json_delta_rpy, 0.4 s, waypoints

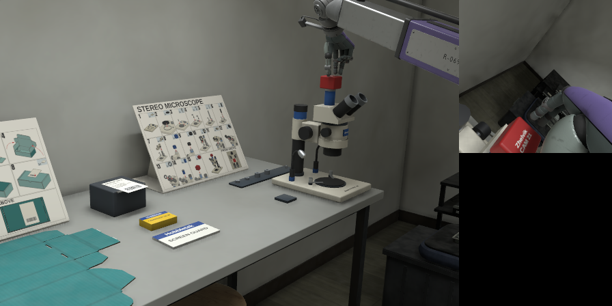R 651 -448 393, 0 0 -100, -4 -100 0, 58, tips 15 11 122, 24 84 123, 6 84 123, -9 31 79, -18 32 70. Base. Camera 62 1126 530, 51 -83 -24, -85 -53 3

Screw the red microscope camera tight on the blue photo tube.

{"arm": {"position": {"x": -19.5, "y": -8.6, "z": 11.0}, "rotation": {"roll": 0.1, "pitch": -0.2, "yaw": 26.0}, "grip": 0.51, "thumb": {"thumb_x": 0.0, "thumb_y": 3.0, "thumb_z": 0.0}, "index": {"index_x": 0.0, "index_y": -6.3, "index_z": 0.0}, "middle": {"middle_x": 0.0, "middle_y": -8.0, "middle_z": 0.0}, "ring": {"ring_x": -0.1, "ring_y": -0.2, "ring_z": -0.5}, "little": {"little_x": 0.4, "little_y": 0.0, "little_z": 0.4}}, "base": {"forward": 0.0, "left": -0.1, "turn_left": 0.0}}
